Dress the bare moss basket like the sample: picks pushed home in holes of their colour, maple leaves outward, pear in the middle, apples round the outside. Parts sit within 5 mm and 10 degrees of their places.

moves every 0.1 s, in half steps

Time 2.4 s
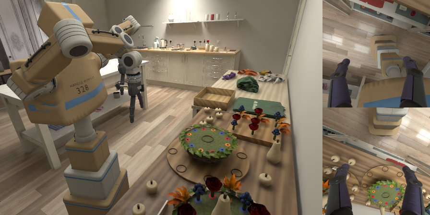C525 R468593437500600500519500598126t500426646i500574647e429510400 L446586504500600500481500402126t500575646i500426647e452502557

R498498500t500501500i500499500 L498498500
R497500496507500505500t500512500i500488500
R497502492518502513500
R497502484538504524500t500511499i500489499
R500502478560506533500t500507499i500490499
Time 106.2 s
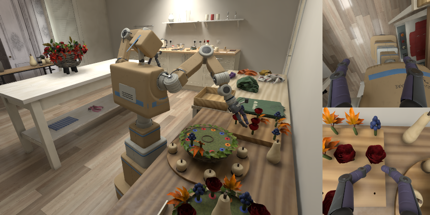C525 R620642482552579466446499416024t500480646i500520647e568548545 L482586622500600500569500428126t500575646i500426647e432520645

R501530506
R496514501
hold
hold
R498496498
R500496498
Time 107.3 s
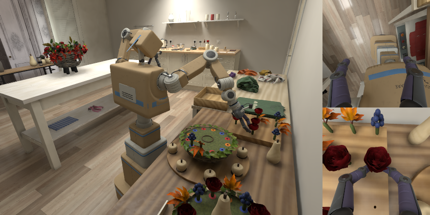C525 R626648478552579467447500415022t500481646i500519647e574555541 L482586622500600500569500428126t500575646i500426647e432520645

R516506487t500505500i500495500
R507502495t500505500i500495500
Rt500505500i500495500
Rt500505500i500495500
Rt500502499i500496498
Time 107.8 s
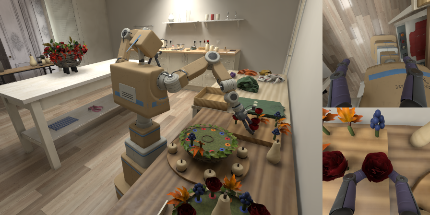C525 R628650477552579467447500415009t500488647i500513647e576557538 L482586622500600500569500428126t500575646i500426647e432520645

Rt500506497i500489495
Rt500511494i500482491
R496490499t500513494i500481491
R496478499
R496460501
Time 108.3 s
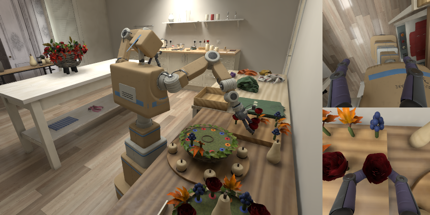C525 R628648476552579467447500415005t500489645i500511646e575555538 L483586622500600500569500428126t500575646i500426647e432520645

R494442501
R481430495500510500500
R459430487500524500500
R433436477500540500500t500510496i500485494e454458530
R408442469500554500500t500511495i500484493e451466536
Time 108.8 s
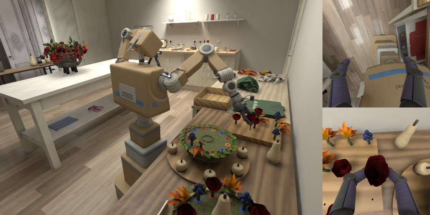C525 R620632474546579460434500425003t500490645i500509645e567544542 L482586622500600500569500428126t500575646i500426647e432520645

R392446463498564500500e452474538
R388448460498570500500t500511495i500483492
R388452460500570500500
R386452460500570502500
R388460460498570502500e482486503
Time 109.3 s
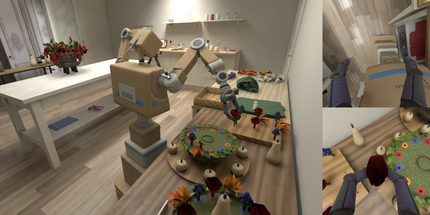C525 R591619463515579441403501476002t500490645i500509646e556537549 L482586622500600500569500428126t500575646i500426647e432520645

R388472460498570502500
R388484460500570502500
R386496458500570502500
R388504458498570502500e535500456
R386506458498570502500e537498441
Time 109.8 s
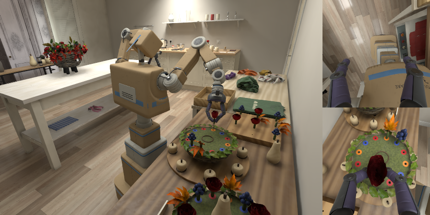C525 R560617453477579444408500538002t500491645i500509645e559535542 L482586622500600500569500428126t500575646i500426647e432520645

R388506460498568500500e539498429
R388506460500568500500e539498416
R401506464500558502500e533500416
R418510471498548502500t500509496i500487494e524504423
R442510481498532500500t500510495i500486493e517506444 L496498501
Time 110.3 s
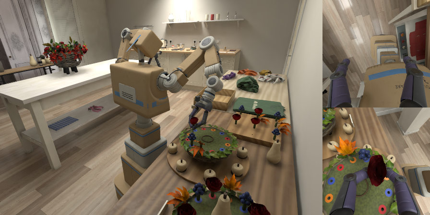C525 R533619444450579465442500582001t500491645i500508645e567534520 L482586622500600500569500428126t500575646i500426647e432520645

R468508491500516500500t500507497i500491496e511506470
R488504498500506500500t500504499i500495498e506506487
Re504504497
hold
hold
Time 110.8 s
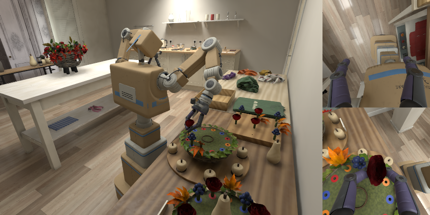C525 R529621443447579469449500586003t500490646i500509646e569535515 L482586622500600500569500428126t500575646i500426647e432520646

hold
R494506499
R491512497
R491514497
R496514501
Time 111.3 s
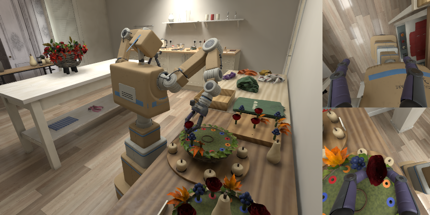C525 R529623442447579469449500586003t500490646i500510646e570536514 L482586622500600500569500428126t500575646i500426647e432520646

hold
R496502501
R496498501
hold
hold
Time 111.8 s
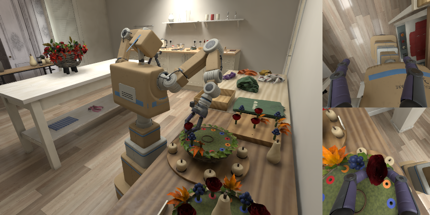C525 R529625443447579468448500586003t500490646i500510646e571537513 L482586622500600500569500428126t500575646i500426647e432520645

hold
R496508499
R496520499
R496524499
R496520499
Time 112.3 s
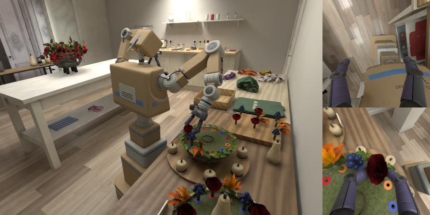C525 R528629442447579469448500586003t500490646i500510646e572539511 L482586622500600500569500428126t500575646i500426647e432520646

R496510499
hold
hold
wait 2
Rt500503499i500497499
Rt500501500i500499500
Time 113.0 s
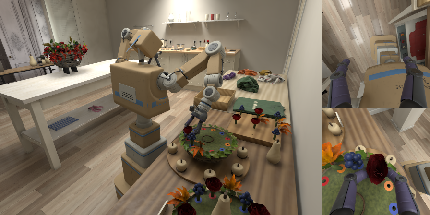C525 R528630442447579469448500586004t500490646i500510646e573540510 L482586622500600500569500428126t500575646i500426647e432520646

Rt500498500i500502500
Rt500496500i500504500
Rt500492500i500507500
Ri500508500
R496498501i500508500
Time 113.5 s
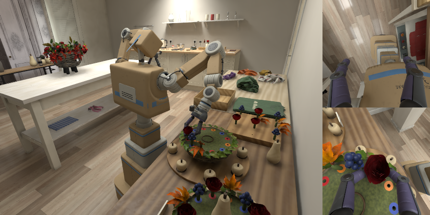C525 R528630442447579468448500586016t500483646i500515646e573540510 L482586622500600500569500428126t500575646i500426647e432520646

Rt500499500i500506501
Ri500501501
hold
Ri500498500
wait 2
R502500502i500499500
R507500505
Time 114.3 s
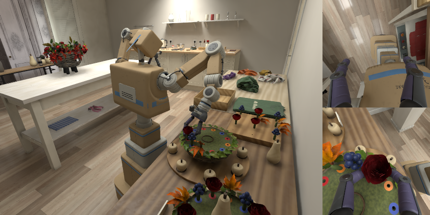C525 R528630442447579469448500586021t500481646i500519647e573540510 L482586622500600500569500428126t500575646i500426647e432520646

R505500503
hold
hold
R498496500500500500500
hold
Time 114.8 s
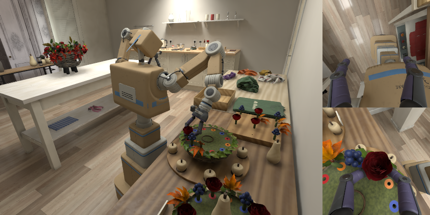C525 R530631443447579468448500586021t500481646i500518647e573540511 L482586622500600500569500428126t500575646i500426647e432520645

Rt500505500i500494500
hold
R496498499t500505500i500494500
Rt500505500i500494500
Rt500505500i500499500
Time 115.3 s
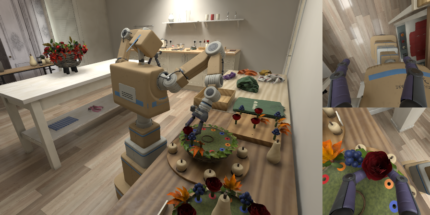C525 R529631443447579468448500586009t500487647i500513648e573540511 L482586622500600500569500428126t500575646i500426647e432520645

R498498500t500503499i500495498
Rt500507496i500487494
Rt500511494i500480490
Rt500512494i500480490
Ri500480491
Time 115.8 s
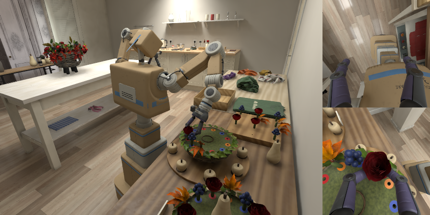C525 R529631443447579468448500586006t500489645i500511646e573540511 L482586622500600500569500428126t500575646i500426647e432520645

hold
hold
R496504499t500512495i500482492e499500494
R496510499e500504490
R498514498
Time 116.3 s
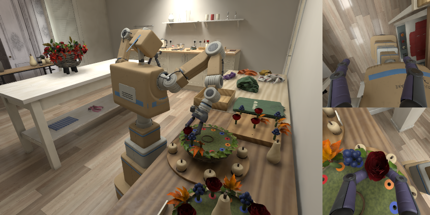C525 R529632443447579468449500586004t500490645i500510646e573540510 L482586622500600500569500428126t500575646i500426647e432520645

R498516498
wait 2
R498512498
hold
R498510498
R500500500
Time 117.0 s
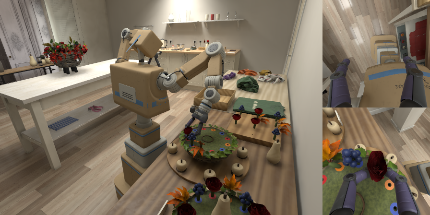C525 R529632443447578468449500586002t500491644i500509645e574541509 L482586623500600500569500428126t500575646i500426647e432520645

R500490500
R500490500
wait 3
Rt500508496i500487494
Rt500503499i500495498
Rt500499500i500501500
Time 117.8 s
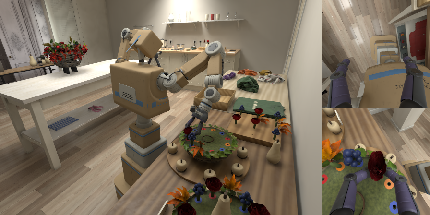C525 R529631443447579469449500586003t500490645i500510646e573540510 L482586622500600500569500428126t500575646i500426647e432520645

Rt500497500i500503500
Rt500495500i500505500
Rt500494500i500506500
Rt500495500
hold
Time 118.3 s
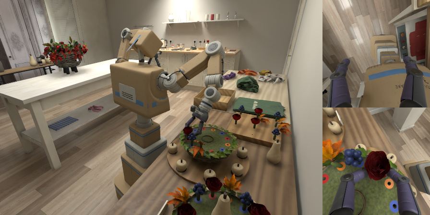C525 R530631443447579468448500586016t500484646i500516646e573540510 L482586622500600500569500428126t500575646i500426647e432520645

hold
R503494504
R512488508t500497500i500502500
R525482516
R539478526500496500500i500502500
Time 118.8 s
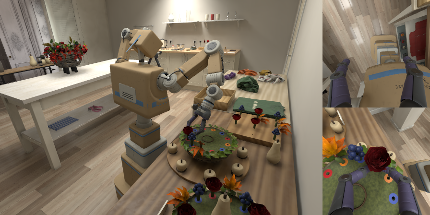C525 R534629445447579468448500586022t500480645i500519646e572539514 L482586622500600500569500428126t500575646i500426647e432520645

R555480539500486500500e483488566
R568484554500474500500e473490582
R582490565500460500500e466498599
R594496576500448500500e457504609
R596500579502442500500
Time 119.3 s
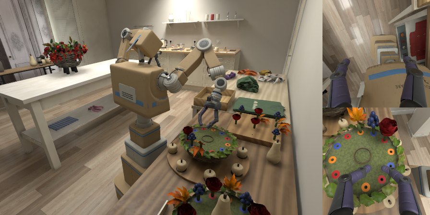C525 R556626462461578451422500563024t500480645i500520646e564538538 L482586622500600500569500428126t500575646i500426647e432520645

R598502579502440500500
R598504577502442500500
R598506579502442498500e453514560
R601506581502440498500e458514550
R600506579502438500500e466518542
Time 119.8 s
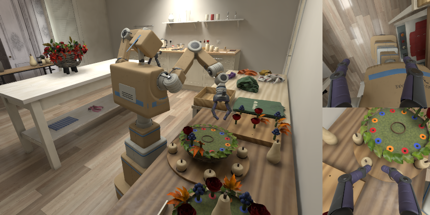C525 R584628483492578438401500512024t500480645i500520646e552542557 L482586622500600500569500428126t500575646i500426647e432520645

R600506577502440500500e475520535
R600506577502440498500e482520527
R602506576502440498500
R599506573502440500500
R602506574502438500500
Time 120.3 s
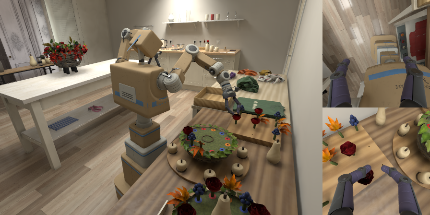C525 R612631504525579444409499458024t500480645i500520646e548548565 L482586623500600500569500428126t500575646i500426647e432520645

R599506573502440498500
R601510572502440498500e523518494
R601516570502440498500
R598518567502442498500
R594522563502444498500
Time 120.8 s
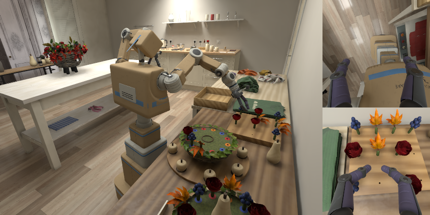C525 R640635524550579465443499418024t500480645i500520646e554554564 L482586622500600500569500428126t500575646i500426647e431520645

R578530552502454498500
R557536535502466498500
R531532517502480498500
R511526504
R502512498
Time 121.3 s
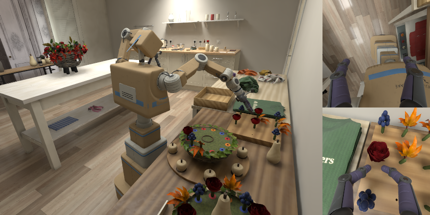C525 R651644532557579477462500407024t500480645i500520646e562563561 L482586622500600500569500428126t500575646i500426647e431520645

R497502496500500500500
hold
hold
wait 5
R507500495e512504490
R520508488e523508480
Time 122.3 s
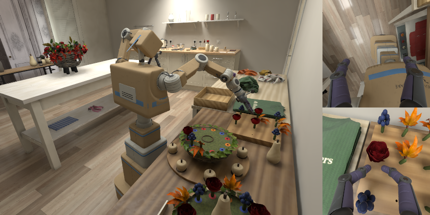C525 R652645531557579477462500407024t500480645i500520646e563563560 L482586622500600500569500428126t500575646i500426647e432520645

R530514485
R534516482t500504500i500495500
R528514487
R519508491i500495500
R507502495t500504501i500495500
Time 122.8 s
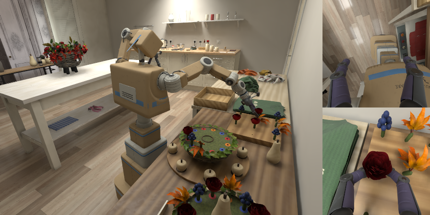C525 R659649527556579477462500407016t500483645i500515647e570568554 L482586622500600500569500428126t500575646i500426647e431520645

Ri500495500
Rt500504500i500495500
Rt500506500i500495500
R498496500t500504498i500495498
Rt500508496i500488494
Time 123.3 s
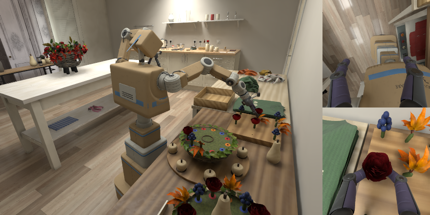C525 R660649527557579477462500407009t500487647i500512648e570568554 L482586622500600500569500428126t500575646i500426647e432520645

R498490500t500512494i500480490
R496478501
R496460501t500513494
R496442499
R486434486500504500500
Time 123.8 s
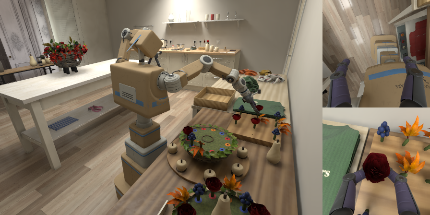C525 R660642527557579477462500407005t500488645i500510646e569564554 L482586622500600500569500428126t500575646i500426647e431520645

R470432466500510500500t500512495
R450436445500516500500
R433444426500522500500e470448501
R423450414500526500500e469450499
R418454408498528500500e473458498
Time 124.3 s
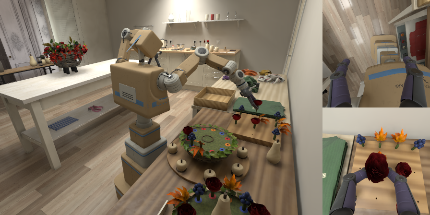C525 R646627511553579469448501414004t500489645i500509646e561550555 L482586622500600500569500428126t500575646i500426647e431520645

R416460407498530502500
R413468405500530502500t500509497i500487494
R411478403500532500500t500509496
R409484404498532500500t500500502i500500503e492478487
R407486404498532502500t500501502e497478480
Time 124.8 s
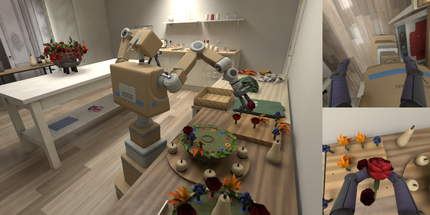C525 R624620486543579456427501431000t500493645i500505645e556541552 L482586622500600500569500428126t500575646i500426647e432520645

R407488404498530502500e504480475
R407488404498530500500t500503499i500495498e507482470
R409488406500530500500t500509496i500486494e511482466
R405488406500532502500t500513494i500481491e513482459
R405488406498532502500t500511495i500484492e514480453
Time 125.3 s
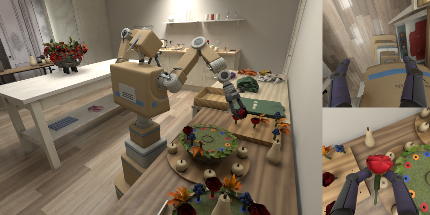C525 R599618461529579446411501454000t500493646i500505647e558535543 L482586622500600500569500428126t500575646i500426647e432520645

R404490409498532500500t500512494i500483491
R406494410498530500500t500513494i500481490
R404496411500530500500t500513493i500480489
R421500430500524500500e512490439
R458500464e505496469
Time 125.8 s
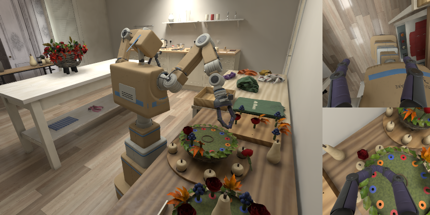C525 R575617438514579441402501478000t500494646i500505647e562530526 L482586622500600500569500428126t500575646i500426647e432520645

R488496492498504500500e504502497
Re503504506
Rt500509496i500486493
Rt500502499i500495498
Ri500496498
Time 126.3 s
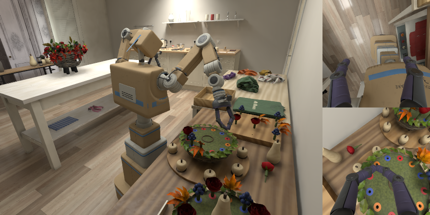C525 R574617436512579440402500480000t500493646i500505647e562530525 L482586622500600500569500428126t500575646i500426647e432520645

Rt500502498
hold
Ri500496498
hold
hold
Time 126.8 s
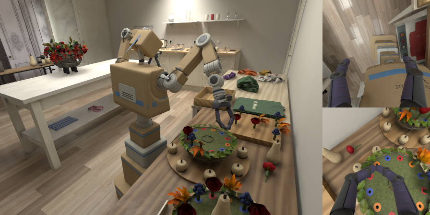C525 R574617436512579440402500480000t500492646i500505647e562530525 L482586622500600500569500428126t500575646i500426647e432520645

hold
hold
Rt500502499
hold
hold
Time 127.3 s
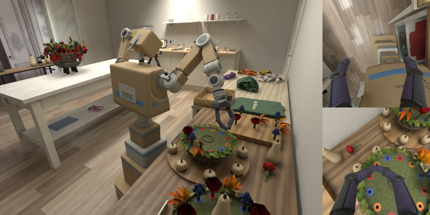C525 R574617436512579440402500480000t500492646i500505646e562530525 L482586622500600500569500428126t500575646i500426647e432520645

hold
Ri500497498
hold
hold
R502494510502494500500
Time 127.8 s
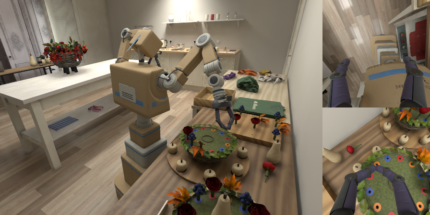C525 R574617436512579440402500480000t500492646i500505646e562530525 L482586622500600500569500428126t500575646i500426647e432520645

R510490521504486501500t500498500i500502500
R521482541509472503500t500491500i500511501
R532476560511462504500t500486500i500516501
R539472575513452506500
R544472582515448508500e442468516
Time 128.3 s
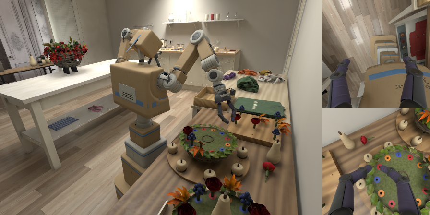C525 R581613449525584451411499454022t500480646i500518647e553524530 L482586622500600500569500428126t500575646i500426647e432520645

R548470583516444510500t500499500i500503500e445470509
R548470581514446510500e456478505
R545472574512452510500
R539476564510458509500i500499500
R526482544507470507500
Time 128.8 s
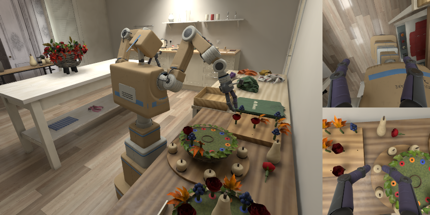C525 R594607470534591475441499419026t500478646i500521647e543519532 L482586622500600500569500428126t500575646i500426647e432520645

R514486526505480503500t500501501
R504492512
Rt500501500
hold
hold
R498498498500500500500
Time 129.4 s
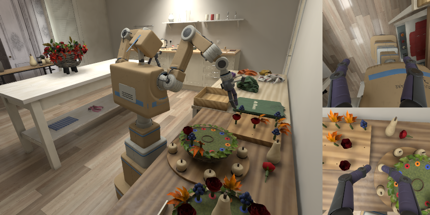C525 R597605474534592479448500414024t500480646i500520647e542519531 L482586622500600500569500428126t500575646i500426647e432520645

hold
B494498503
B483495510
B471492517
B460488522
